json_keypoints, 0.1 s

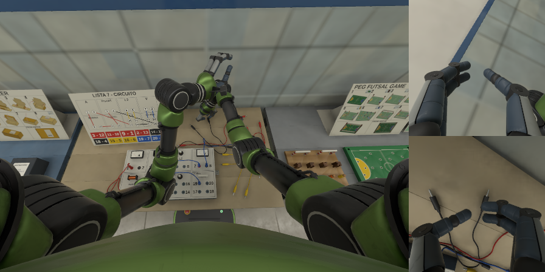R 633 -11 43, 13 5 -99, 57 -82 4, 16, tips 0 -17 129, 12 16 130, -12 16 130. L 560 -78 471, 77 -61 16, -8 -35 -93, 23, tips 0 21 146, 12 -20 147, -12 -19 147. Base. Head 0 62. Camera 97 0 825, 47 0 -88, 0 -100 0
{"right": {"points": [617.9, -16.6, 162.1, 623.0, 3.8, 42.6, 643.7, -25.7, 43.9], "thumb": [0.0, -17.2, 128.9], "index": [11.5, 15.8, 130.3], "middle": [-11.5, 16.0, 130.2]}, "left": {"points": [466.9, -3.7, 451.5, 557.7, -85.1, 450.9, 561.3, -69.9, 491.2], "thumb": [0.0, 20.8, 145.8], "index": [11.5, -19.6, 146.7], "middle": [-11.5, -19.3, 146.5]}, "base": [0.0, 0.0, 0.000], "head": [0.000, 1.082]}

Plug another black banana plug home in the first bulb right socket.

{"right": {"points": [591.8, 37.4, 162.6, 595.2, 56.8, 43.2, 612.8, 31.2, 43.6], "thumb": [0.0, -15.5, 127.5], "index": [11.5, 13.2, 129.4], "middle": [-11.5, 14.0, 129.7]}, "left": {"points": [466.9, -3.7, 451.5, 557.6, -85.1, 450.8, 561.3, -69.8, 491.3], "thumb": [0.0, 20.9, 145.7], "index": [11.5, -19.7, 146.7], "middle": [-11.5, -19.9, 146.5]}}
